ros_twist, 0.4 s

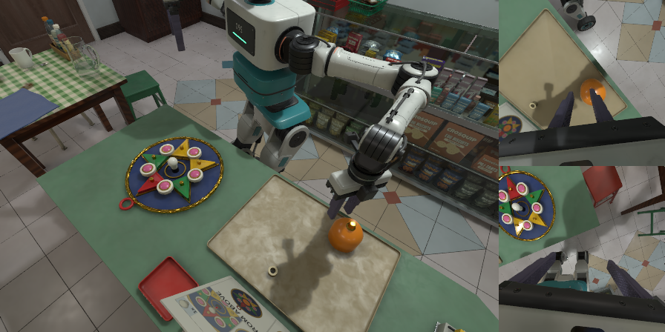R 332 -139 321, 0 0 -100, -17 -99 0, 128. L 188 643 137, 0 -1 -100, -98 20 0, 40. Base. Camera 569 815 731, -32 -55 -77, -87 49 1

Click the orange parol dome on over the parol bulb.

right_twist: {linear: {x: 0.000, y: 0.000, z: 0.000}, angular: {x: 0.00, y: 0.00, z: 0.00}}
right_gripper: {position: 0.128}
left_twist: {linear: {x: -0.058, y: 0.083, z: -0.021}, angular: {x: 0.00, y: 0.01, z: 0.37}}
left_gripper: {position: 0.040}
cmd_vel: {linear: {x: 0.000, y: 0.000}, angular: {z: 0.000}}
